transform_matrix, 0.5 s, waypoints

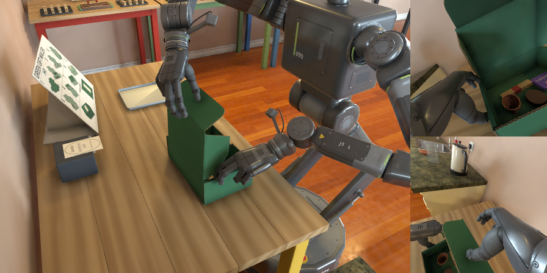R 522 76 1064, -22 26 -94, 77 64 -1, 73, tips 15 3 124, 24 91 125, 6 90 125, -10 40 66, -22 39 59. L 438 170 857, 33 -25 -91, -94 -5 -32, 74, tips 15 -4 124, 26 -97 124, 6 -90 125, -10 -41 64, -22 -39 59. Base. Camera 783 714 1463, -35 -73 -59, -90 43 -1
right matrix: -0.600 0.769 -0.222 0.522 0.725 0.639 0.256 0.076 0.339 -0.007 -0.941 1.064; gripper: 0.073; thumb: 0.015 0.003 0.124; index: 0.024 0.091 0.125; middle: 0.006 0.090 0.125; ring: -0.010 0.040 0.066; little: -0.022 0.039 0.059
left matrix: -0.037 -0.945 0.326 0.438 -0.966 -0.050 -0.254 0.170 0.256 -0.325 -0.911 0.857; gripper: 0.074; thumb: 0.015 -0.004 0.124; index: 0.026 -0.097 0.124; middle: 0.006 -0.090 0.125; ring: -0.010 -0.041 0.064; little: -0.022 -0.039 0.059
base: 0.000 0.000 0.000

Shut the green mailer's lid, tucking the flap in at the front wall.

right matrix: -0.600 0.769 -0.220 0.521 0.723 0.639 0.262 0.095 0.342 -0.001 -0.940 1.063; index: 0.023 0.091 0.125; middle: 0.006 0.091 0.125; little: -0.022 0.039 0.060
left matrix: -0.024 -0.956 0.293 0.437 -0.968 -0.051 -0.246 0.171 0.250 -0.290 -0.924 0.848; gripper: 0.071; index: 0.023 -0.089 0.125; middle: 0.006 -0.089 0.125; little: -0.021 -0.039 0.059
